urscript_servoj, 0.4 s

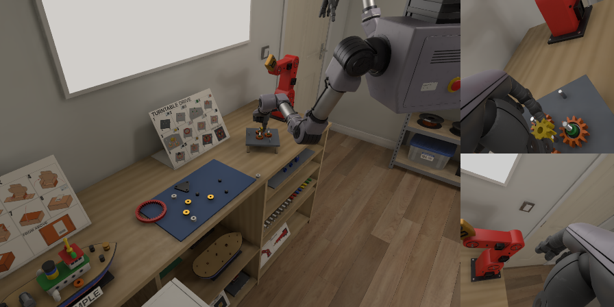R joints 78 -23 73 161 115 -173, 622 38 644, 0 0 -100, 100 0 0, 96, tips 15 -12 123, 26 105 124, 5 106 125, -16 106 122, -40 102 103. L joints 14 10 83 13 -60 -5, 561 339 111, 0 0 -100, -100 6 0, 10, tips 16 -28 124, 22 -63 125, 5 -45 63, -12 -43 56, -28 -41 51. Torso joints 762. Base. Camera -838 778 891, 82 -15 -54, -18 -98 0
servoj([1.3620, -0.4066, 1.2667, 2.8068, 2.0030, -3.0107]) # right
rq_move(0) # right
set_thumb([0.015, -0.012, 0.123]) # right
set_index([0.026, 0.105, 0.124]) # right
set_middle([0.005, 0.106, 0.125]) # right
set_ring([-0.016, 0.106, 0.122]) # right
set_little([-0.040, 0.102, 0.103]) # right
servoj([0.2358, 0.1819, 1.4526, 0.2337, -1.0451, -0.0918]) # left
rq_move(227) # left
set_thumb([0.016, -0.028, 0.124]) # left
set_index([0.022, -0.063, 0.125]) # left
set_middle([0.005, -0.045, 0.063]) # left
set_ring([-0.012, -0.043, 0.056]) # left
set_little([-0.028, -0.041, 0.051]) # left
set_torso([0.762])
set_base([0.000, 0.000, 0.0000])

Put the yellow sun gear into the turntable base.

servoj([0.2360, 0.1771, 1.4207, 0.2326, -1.0130, -0.0995]) # left
rq_move(255) # left
set_thumb([0.019, -0.043, 0.120]) # left
set_index([0.021, -0.050, 0.120]) # left
set_ring([-0.012, -0.042, 0.056]) # left
set_little([-0.028, -0.041, 0.050]) # left
set_base([0.000, 0.000, 0.0001])
